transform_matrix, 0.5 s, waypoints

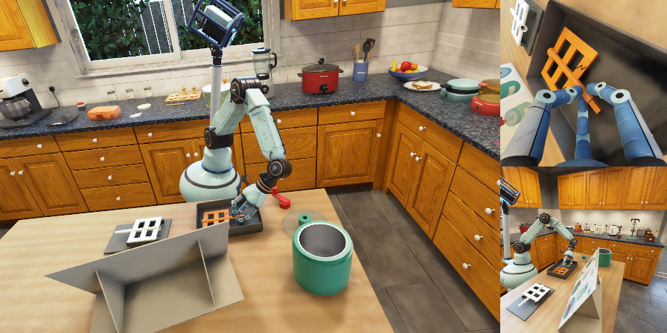R 73 -460 25, -69 -13 -71, 70 14 -70, 11, tips 0 -10 145, 12 6 147, -15 7 148. Base. Camera 219 -1315 742, -7 86 -51, 100 3 -9
matrix: -0.188 0.696 -0.692 0.073 0.982 0.141 -0.126 -0.460 0.010 -0.704 -0.710 0.025; gripper: 0.011; thumb: 0.000 -0.010 0.145; index: 0.012 0.006 0.147; middle: -0.015 0.007 0.148
base: 0.000 0.000 0.000

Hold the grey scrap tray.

matrix: -0.189 0.698 -0.691 0.073 0.982 0.141 -0.126 -0.460 0.010 -0.703 -0.712 0.025; gripper: 0.038; thumb: 0.000 -0.026 0.146; index: 0.024 0.013 0.147; middle: -0.024 0.014 0.147
